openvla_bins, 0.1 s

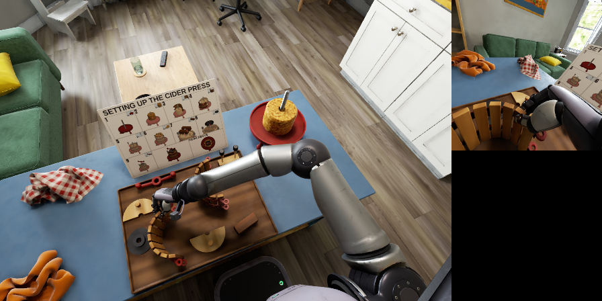R -215 201 713, -32 82 48, -83 -49 27, 4, tips 13 28 104, 17 45 106, 4 45 104, -11 42 103. Base. Camera 850, 0 -49 -87

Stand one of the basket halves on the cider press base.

128 125 123 128 128 128 0 128 128 128 128 128 128 128 128 128 128 128 128 128 128 128
